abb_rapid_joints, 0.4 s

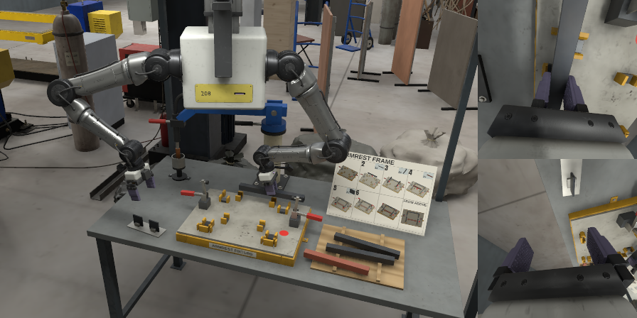R joints 0 79 -74 132 16 -44 11, 134 -322 238, 8 19 -98, -92 40 0, 94. L joints 7 37 -118 113 -9 -92 4, -52 202 131, 9 25 -96, 94 -35 0, 25. Torso joints 641. Base. Camera 1615 62 1157, -89 0 -46, -1 100 0
T_ROB_R: MoveAbsJ [-0.5,78.7,-73.9,132.1,15.8,-43.6,11.3], vmax, fine, tool0;
T_ROB_R: g_MoveTo 94.0;
T_ROB_L: MoveAbsJ [7.4,37.1,-118.1,112.8,-8.9,-91.6,4.0], vmax, fine, tool0;
T_ROB_L: g_MoveTo 24.8;
Set_torso [641.5];
Set_base [0.0,0.0,0.0];

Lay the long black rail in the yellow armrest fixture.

T_ROB_R: MoveAbsJ [-0.4,78.6,-73.9,132.1,15.9,-43.7,11.3], vmax, fine, tool0;
T_ROB_L: MoveAbsJ [2.2,27.9,-115.3,106.7,-8.5,-95.2,5.6], vmax, fine, tool0;
T_ROB_L: g_MoveTo 0.0;
Set_base [-0.2,0.1,0.0];
